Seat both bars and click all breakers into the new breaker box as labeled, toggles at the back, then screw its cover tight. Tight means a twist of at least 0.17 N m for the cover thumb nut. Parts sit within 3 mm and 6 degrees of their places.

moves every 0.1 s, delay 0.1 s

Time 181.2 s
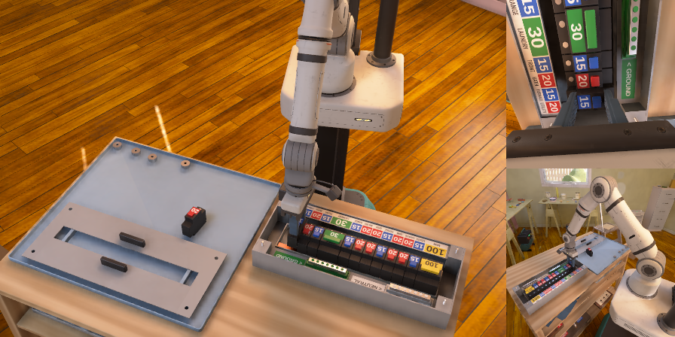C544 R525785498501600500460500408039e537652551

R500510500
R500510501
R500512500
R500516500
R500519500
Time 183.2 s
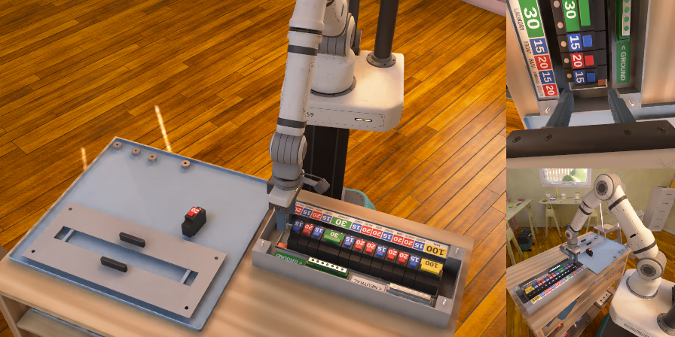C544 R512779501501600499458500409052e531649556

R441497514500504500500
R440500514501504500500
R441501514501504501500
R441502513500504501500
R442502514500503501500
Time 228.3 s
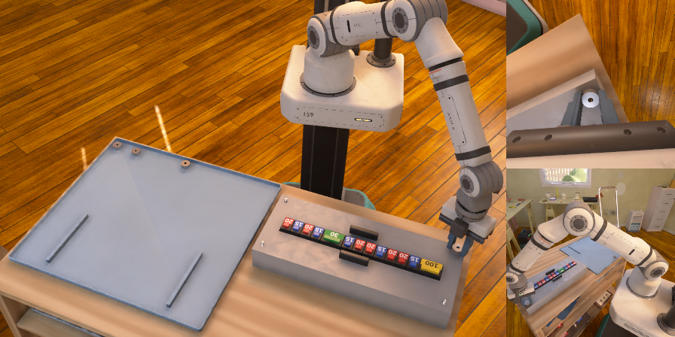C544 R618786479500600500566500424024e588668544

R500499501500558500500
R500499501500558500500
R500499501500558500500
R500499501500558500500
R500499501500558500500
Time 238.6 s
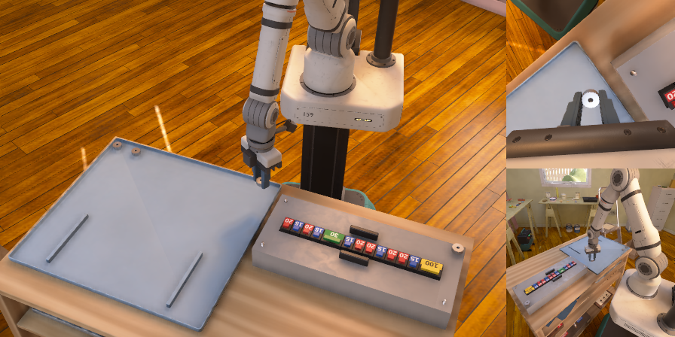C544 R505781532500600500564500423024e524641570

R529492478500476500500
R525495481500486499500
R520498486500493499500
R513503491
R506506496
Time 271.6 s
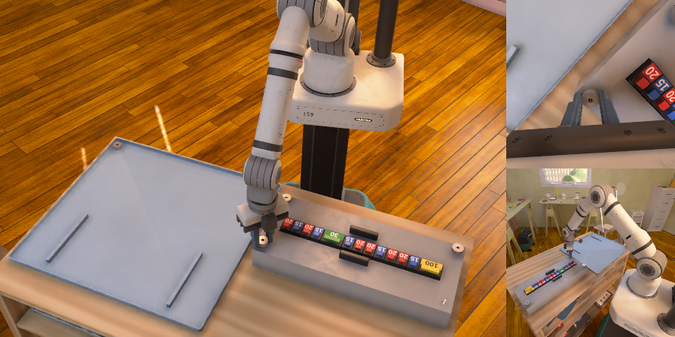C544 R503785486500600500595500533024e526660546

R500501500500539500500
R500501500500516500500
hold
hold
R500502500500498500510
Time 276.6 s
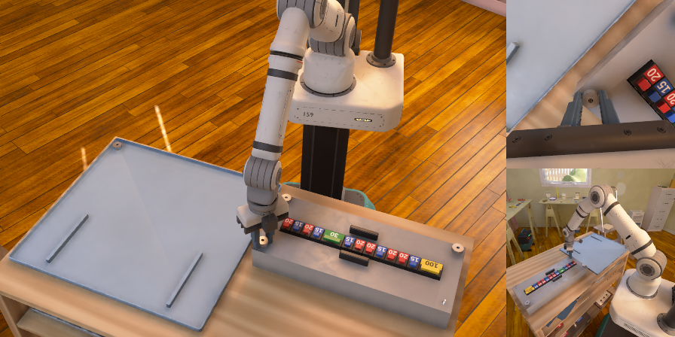C544 R503786486500600500594500535024e526661546

R500499500500540499500
R500499500500519500500
hold
hold
hold
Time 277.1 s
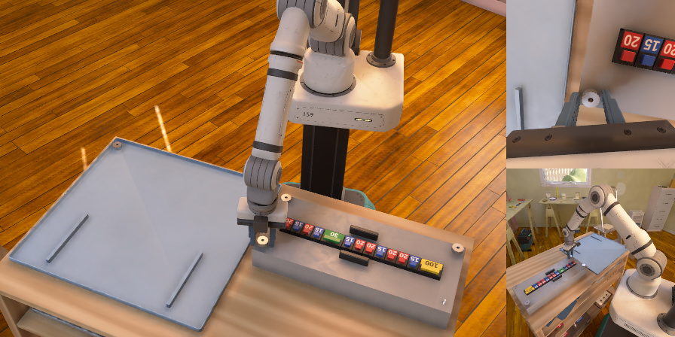C544 R503786486500600500599500487034e526661546

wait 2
R500500500500475500500
R500500500500451500500
R500499500500439500500
R500499500500438500500
R500499500500437500500
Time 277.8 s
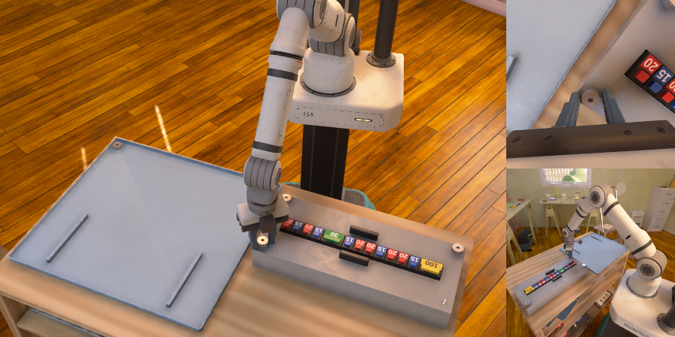C544 R503786486500600500586500551034e526661546

R500500500500437500500
R500500500501437500500
R500500501501437500500
R500500500500437500500
R500500500500437500500
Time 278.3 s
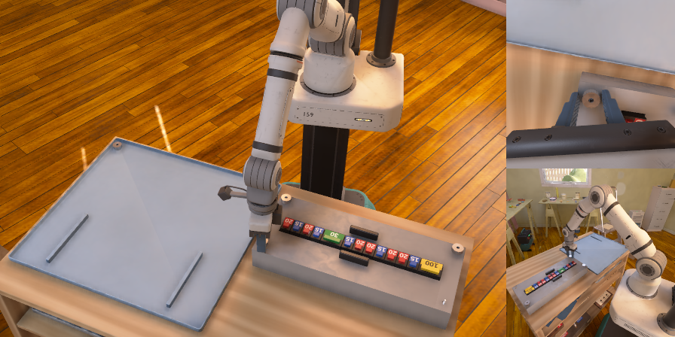C544 R503786486500600500502500600034e526661546

R500499500500438500500
R500500500500438500500
R500500501500437500500
R500500501500437500500
R500499500500437500500
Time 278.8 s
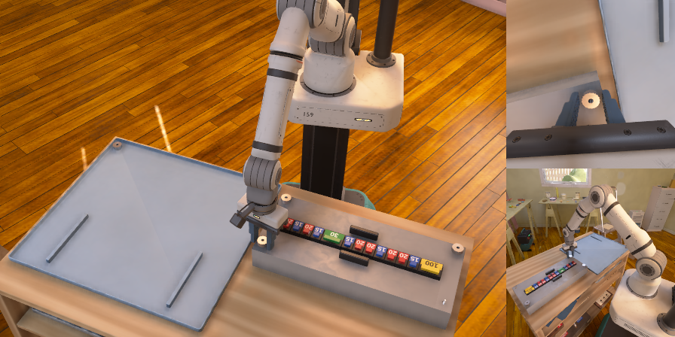C544 R503786486500600500411500546034e525661546

R500499500501437500500
R500500500501438500500
R500500500500438500500
R500500500500437500500
R500499500500437500500
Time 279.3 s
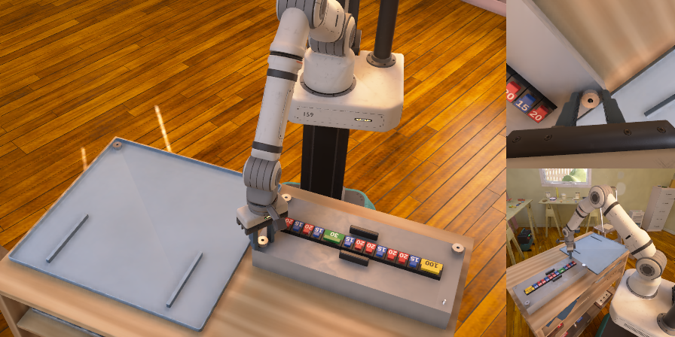C544 R503786486500600500427500432034e525661546

R500500500500437500500
R500500500500441500466
R500500501500460500500
R500500500500482500500
R500499500500497500500
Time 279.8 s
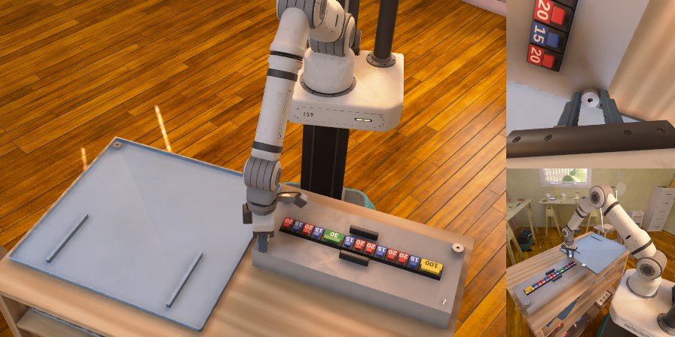C544 R503786486500600500507500400026e526661546

R500499500499507500500
R500499500499528500500
R500499500500549500500
R500499500500560500500
R500499500500562500500
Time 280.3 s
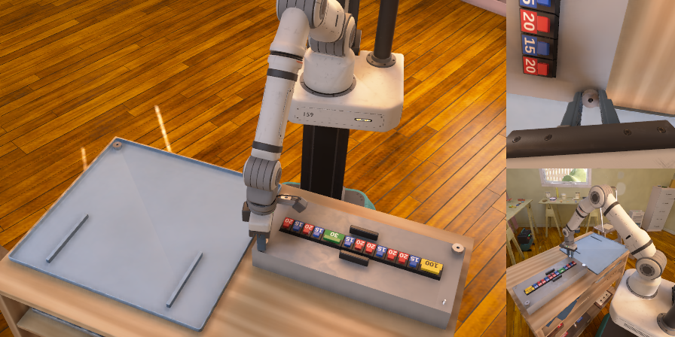C544 R503786486500600500464500407024e525661546

R500499500500563500500
R500499500500563500500
R500499500500563500500
R500499500500563500500
R500499500500563501500
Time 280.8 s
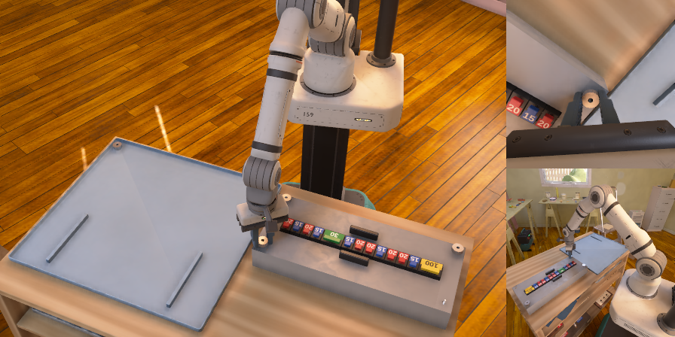C544 R503786486501600500402501480024e525661546

R500499500500563501500
R500499500500563500500
R500499500500563500500
R500499500500563500500
R500499500500563500500
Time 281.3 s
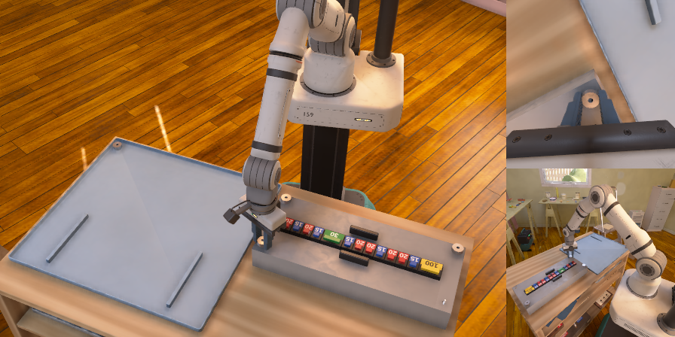C544 R503786486501600500449501586024e525661546

R500499500501562500500
R500499500501562500500
R500499500501563500500
R500499500501563500500
R500499500501563500500
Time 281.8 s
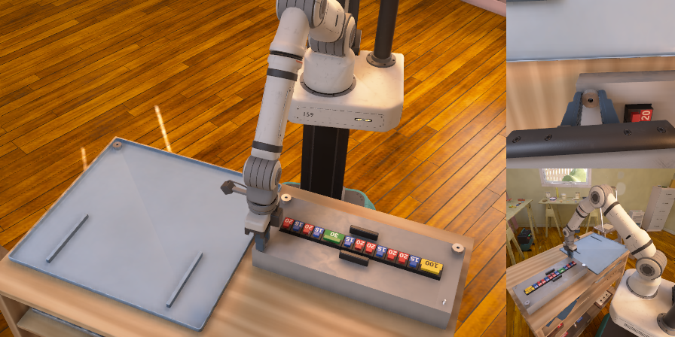C544 R503786486500600500546500589024e525661546

R500499500500559500510
R500499500500540500500
R500499500501519500500
hold
hold
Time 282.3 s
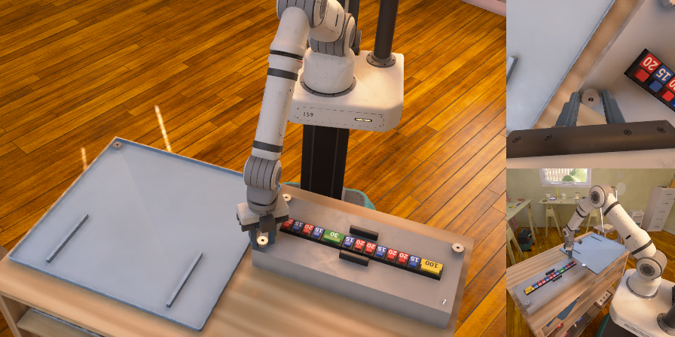C544 R503786486500600500596500528034e526661546

hold
hold
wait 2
R500499500500475500500
R500499500500450499500
R500500500500439499500
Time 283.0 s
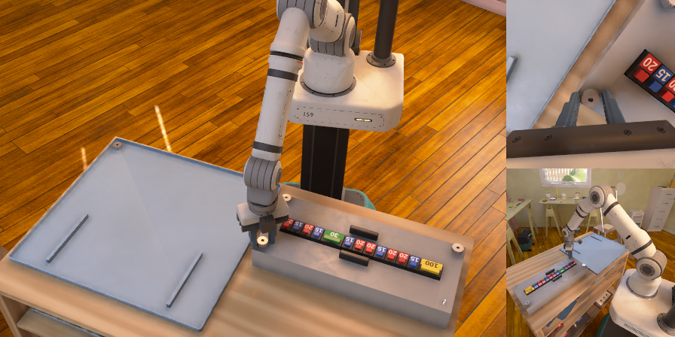C544 R503786486500600500592500538034e526661546

R500500500500438500500
R500500500499437500500
R500499500500437500500
R500500501500437500500
R500500500500437500500
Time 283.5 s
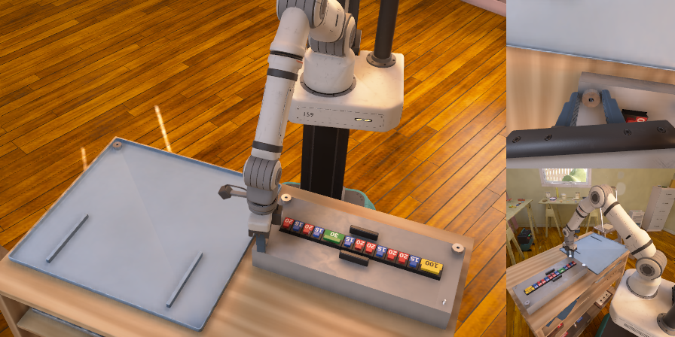C544 R503786486500600500507500600034e525661546

R500500500500437500500
R500499500500437500500
R500500501500437500500
R500500501500438500500
R500500500500438500500
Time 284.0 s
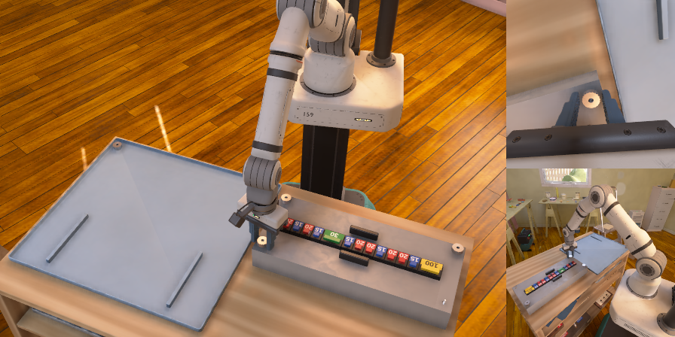C544 R503786486500600500413500549034e525661546

R500500500500437500500
R500500500500437500500
R500499501500437500500
R500499500500437501500
R500500500500437501500
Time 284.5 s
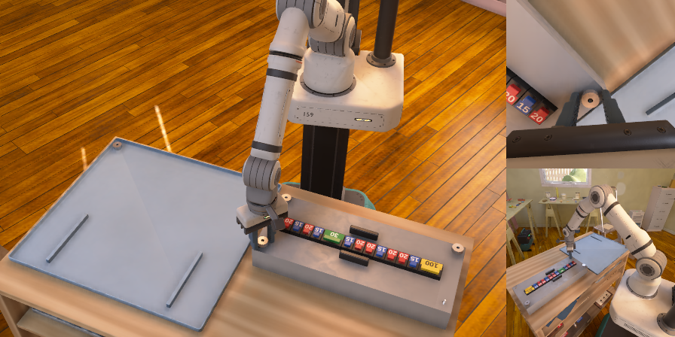C544 R503786486501600500425500434034e525661546

R500500500500437500500
R500500500500441500466
R500499500500460500500
R500499500500482500500
R500500500500495500500
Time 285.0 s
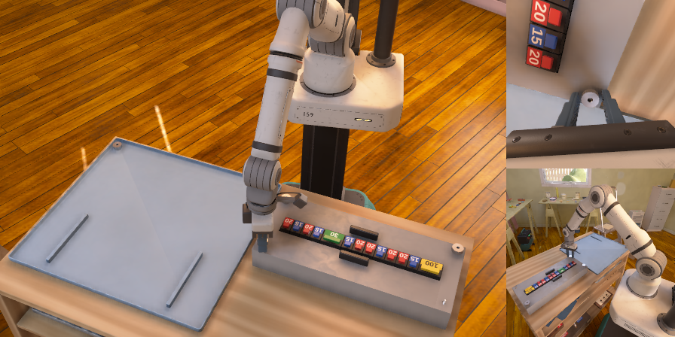C544 R503786486500600500506500400026e525661546

hold
hold
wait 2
R500500500500502500500
R500500500500507500500
R500500500500526500500
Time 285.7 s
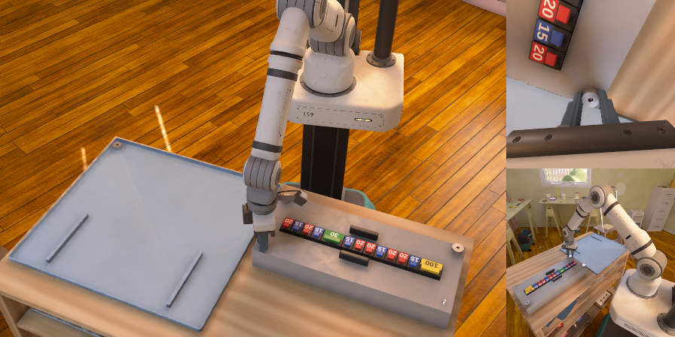C544 R503786486500600500507500400024e525661546

R500500500500545500500
R500500500500555500500
R500500500500557500500
R500500500500558500500
R500500500500558500500
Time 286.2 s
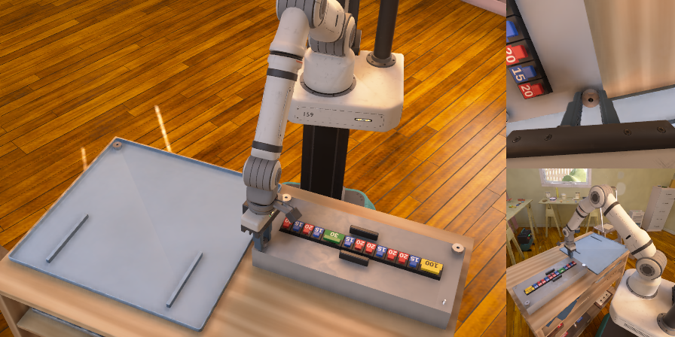C544 R503786486500600500438500422024e525661546

R500500500500558500500
R500500500500557500500
R500500500500557500500
R500500500500558500500
R500500500500558500500
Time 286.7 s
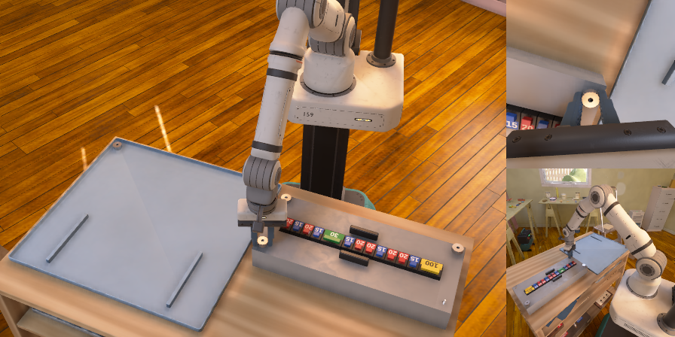C544 R503786486500600500401500513024e525661546

R500500500500557500500
R500500500500557500500
R500500500500558500500
R500500500500558500500
R500499500500557500500
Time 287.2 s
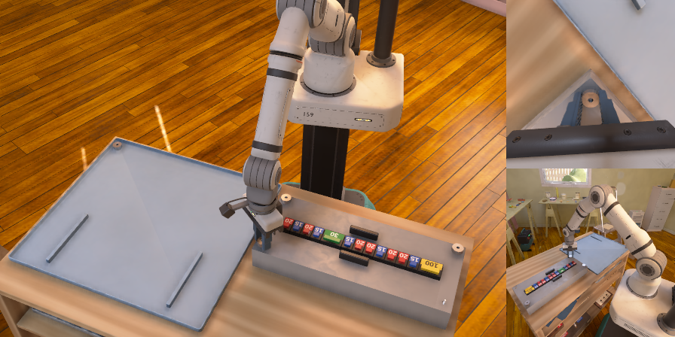C544 R503786486500600500460500592024e525661546

R500499500500557500500
R500499500500558500500
R500499500500558500500
R500499500500556500500
R500499500500546500500
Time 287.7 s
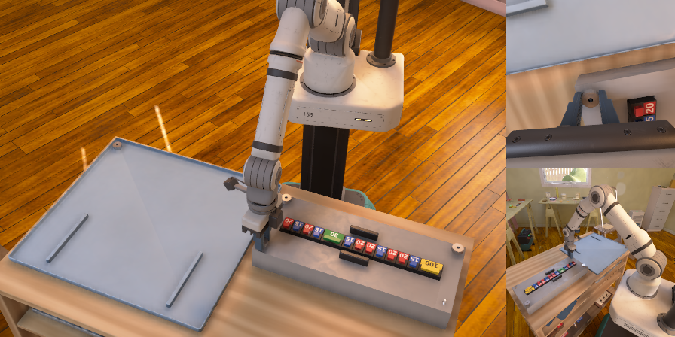C544 R503786486500600500558500582024e525661546

R500499500500535500500
R500499500500524500500
R500499500500517500500
R500499500500511500500
R500499500500507500500
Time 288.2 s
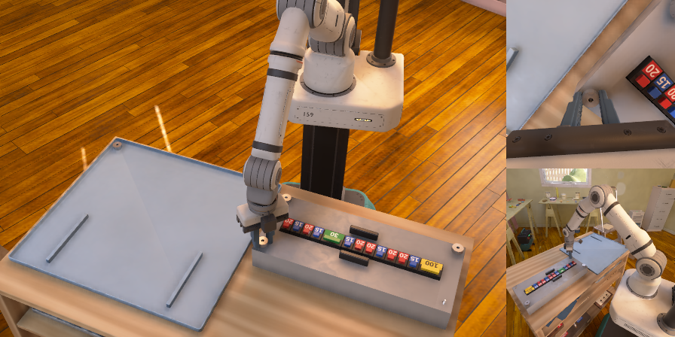C544 R503786486500600500593500537024e526661546

hold
hold
R500499500500502500514
hold
hold
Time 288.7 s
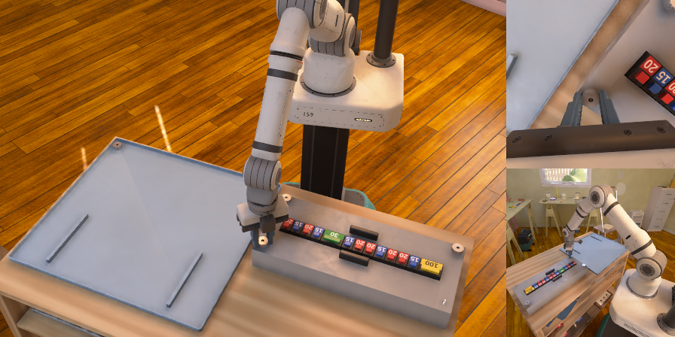C544 R503786486500600500595500532024e525661546

hold
hold
hold
R500499500
R498492502
R495484505500498500500
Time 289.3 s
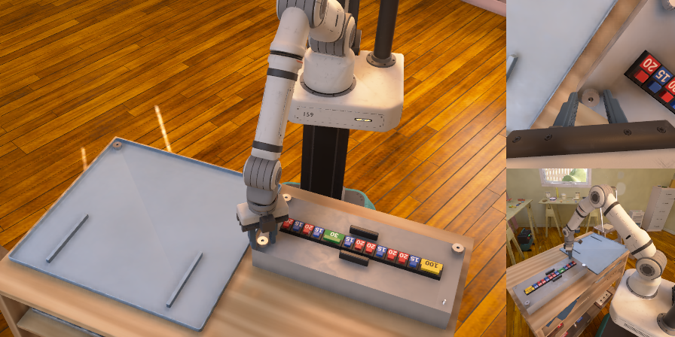C544 R503785486500600500595500531038e526661546

R485479515500493500500
R475480526500486500500
R464487537500475500500
R458495544500466500500
R455501546500461500500
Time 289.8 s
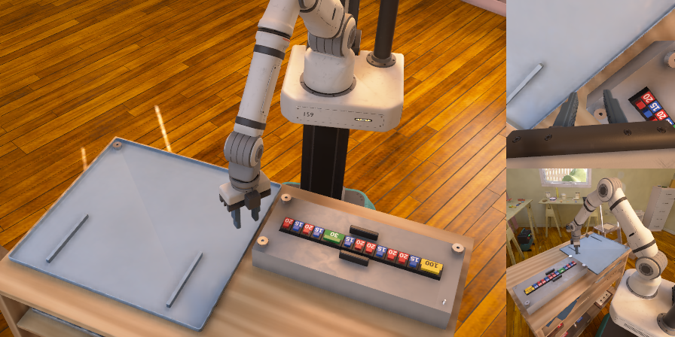C544 R491777498500600500583500555038e522653555

R455504546500458500500
R455505546501457500500
R456506547501457500500
R455506546500457500500
R455506546500457500500
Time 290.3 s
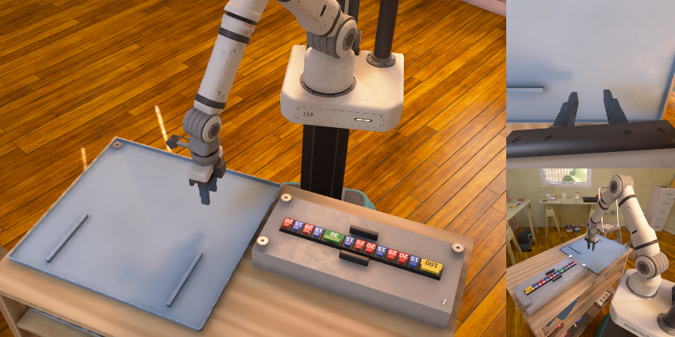C544 R465780524501600499517500599038e505651569

R455505546500457501500
R456505546500457501500
R456505546501457501500
R455506546501457501500
R455506546500457500500
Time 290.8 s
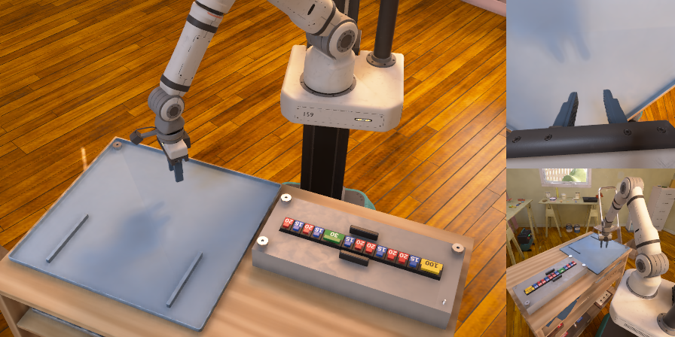C544 R444782546500600500450500587038e495653578

R456505546500457500500
R455505546500457501500
R455506546501457501500
R455506546501458501500
R455505546500460501500
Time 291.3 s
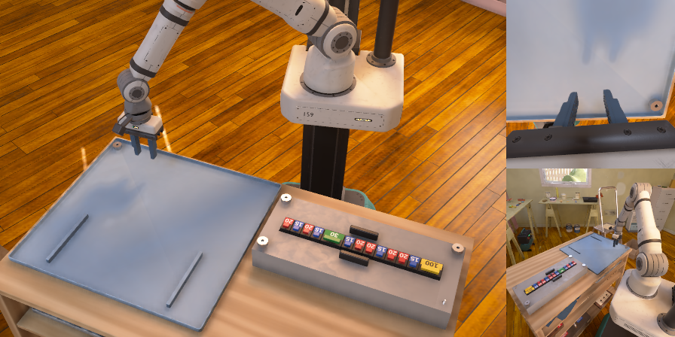C544 R418786572500600500402500521038e479661593

R457505545500467500500
R459506543500475500500
R464507537501485501500
R471507529501493501500
R482508518
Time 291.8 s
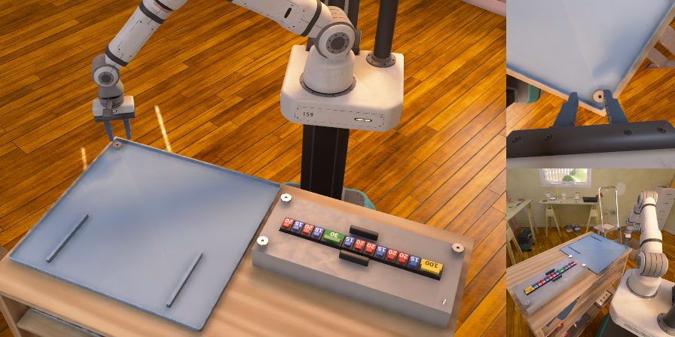C544 R400788591500600500401500483038e470669603

R491509509
R497506503
hold
hold
hold
R501507500
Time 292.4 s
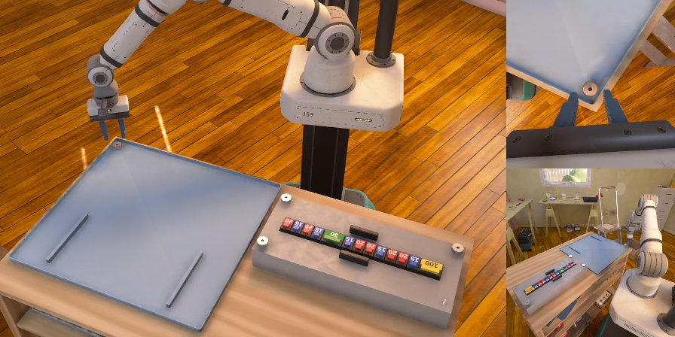C544 R396791594500600500402500482038e466674606

R501513500
R500517500
R500515500
R501512500
R500507500499500500462
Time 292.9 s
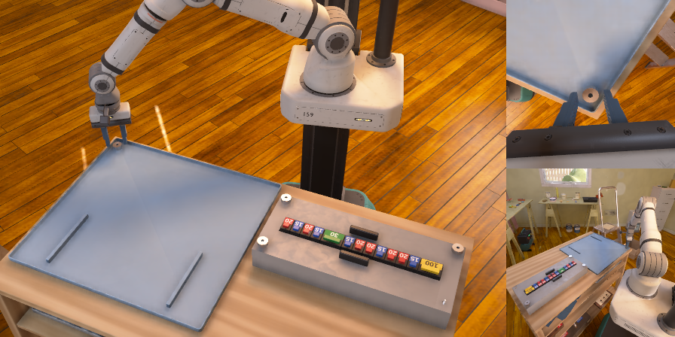C544 R396798594500600500402500482038e464678605

hold
R500501500500500500500
hold
hold
hold
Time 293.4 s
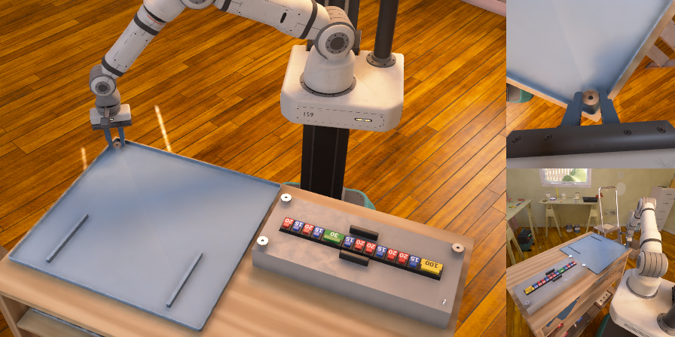C544 R396799594500600500402500482024e464679605

R501500500
R503494498500499500500
R508487494500498500500
R522483483500495500500
R537483472500491500500
R550486462500484500500
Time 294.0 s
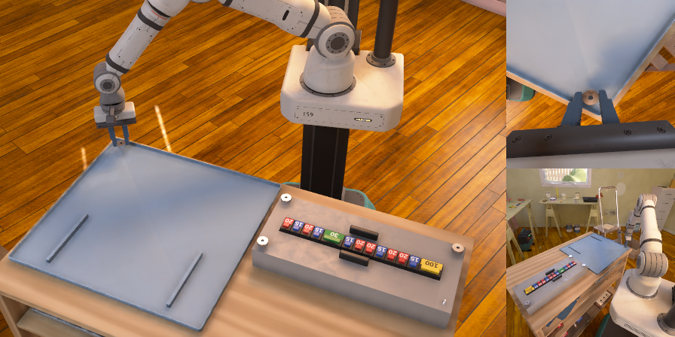C544 R402794590500600500403500478024e467674604

R558488456500478500500
R562490454500473499500
R563489453500471499500
R562490454500470499500
R562490454500469499500
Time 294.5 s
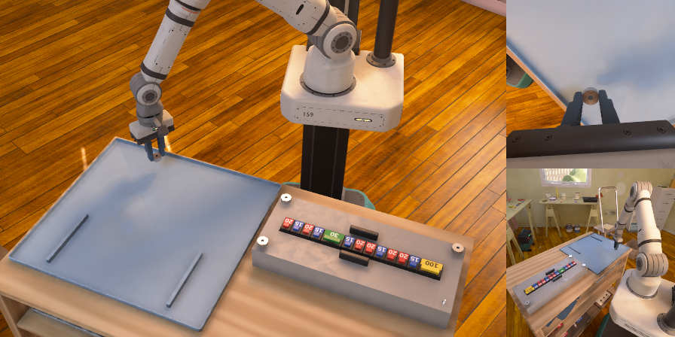C544 R433788567500600500421500439024e482658591

R562490454500469499500
R562490453499469500500
R562490453499470499500
R562490453500470499500
R562490453500469499500
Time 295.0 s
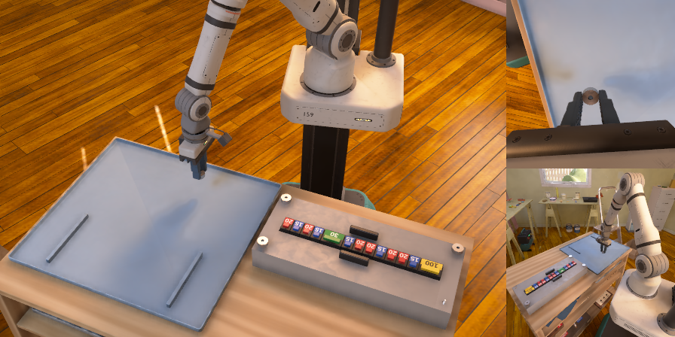C544 R465784544500600500464500407024e501648578

R562490453500469499500
R562490453499469499500
R562490453499470499500
R562490452500469500500
R562490452500469500500
